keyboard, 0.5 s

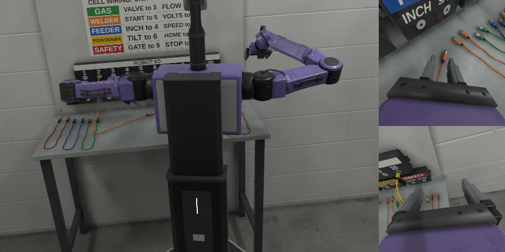R 306 519 1977, -7 59 81, 100 0 8, 94. L -301 748 1998, 48 71 52, 73 0 -68, 30. Base. Camera 1628, -2 41 91, 100 6 0

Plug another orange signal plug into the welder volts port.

L> d14 f15 w7 e4
